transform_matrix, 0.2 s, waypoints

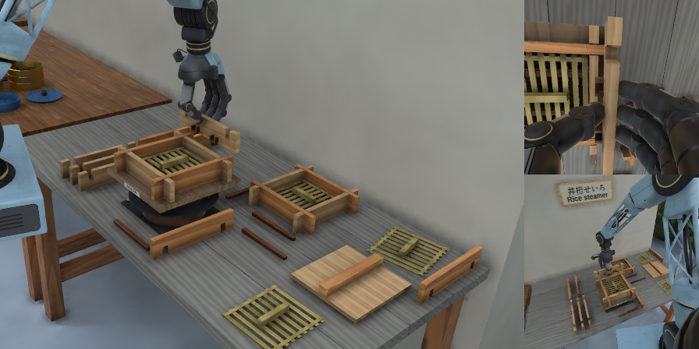R 629 245 249, 11 4 -99, 96 26 12, 9, tips 0 -18 175, 30 14 178, 0 14 177, -30 14 178. Base. Camera 79 -1117 847, 42 78 -46, 89 -44 6
matrix: -0.264 0.958 0.110 0.629 0.964 0.262 0.038 0.245 0.007 0.116 -0.993 0.249; gripper: 0.009; thumb: 0.000 -0.018 0.175; index: 0.030 0.014 0.178; middle: 0.000 0.014 0.177; ring: -0.030 0.014 0.178
base: 0.000 0.000 0.000

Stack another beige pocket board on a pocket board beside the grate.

matrix: -0.260 0.961 0.096 0.617 0.966 0.258 0.034 0.242 0.008 0.102 -0.995 0.241; gripper: 0.000; thumb: 0.000 -0.006 0.170; index: 0.030 0.006 0.175; middle: 0.000 0.009 0.175; ring: -0.030 0.008 0.175
